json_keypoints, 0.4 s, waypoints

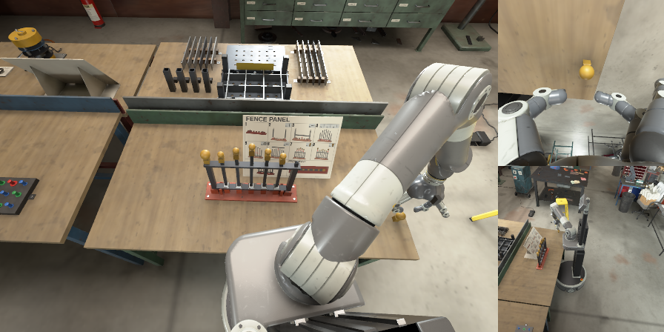R 212 -526 113, -26 5 -96, -15 -99 -1, 46, tips 0 -36 157, 30 125 157, 0 33 160, -30 124 157. Base. Head -10 58. Camera 8 143 957, 52 -9 -85, -17 -98 0
{"arm": {"points": [243.8, -531.3, 228.2, 217.0, -493.2, 112.8, 207.2, -558.1, 112.3], "thumb": [0.0, -35.6, 157.5], "index": [30.3, 124.6, 156.7], "middle": [0.0, 33.4, 160.1], "ring": [-30.3, 124.4, 157.2]}, "base": [0.0, 0.0, 0.000], "head": [-0.176, 1.014]}

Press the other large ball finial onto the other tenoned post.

{"arm": {"points": [241.2, -542.6, 199.2, 216.1, -507.4, 82.5, 202.1, -571.8, 84.7], "thumb": [0.0, -36.3, 157.9], "index": [30.3, 123.8, 157.5], "middle": [0.0, 33.9, 160.0], "ring": [-30.3, 124.8, 156.5]}, "head": [-0.175, 1.011]}
